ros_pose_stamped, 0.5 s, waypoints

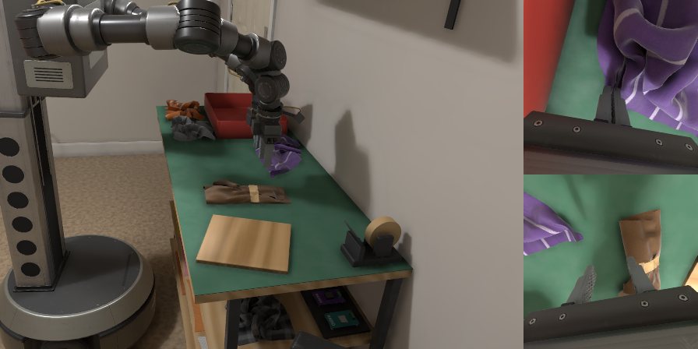R 625 -263 90, 0 0 -100, 9 -100 0, 50. L 645 22 14, 0 1 -100, 36 -93 -1, 2. Base. Camera 421 -1403 608, 15 88 -44, 99 -13 8
right_pose: {position: {x: 0.6248, y: -0.2630, z: 0.0896}, orientation: {x: -0.999, y: -0.043, z: 0.002, w: 0.002}}
right_gripper: {position: 0.0502}
left_pose: {position: {x: 0.6449, y: 0.0215, z: 0.0137}, orientation: {x: -0.983, y: -0.183, z: 0.000, w: 0.003}}
left_gripper: {position: 0.0021}
base: {forward: 0.0000, left: 0.0000, turn_left: 0.000}

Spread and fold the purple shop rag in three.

right_pose: {position: {x: 0.6605, y: -0.2143, z: 0.0694}, orientation: {x: -0.999, y: -0.043, z: 0.000, w: 0.001}}
right_gripper: {position: 0.0336}
left_pose: {position: {x: 0.6446, y: 0.0211, z: 0.0114}, orientation: {x: -0.983, y: -0.183, z: 0.002, w: 0.002}}
left_gripper: {position: 0.0000}
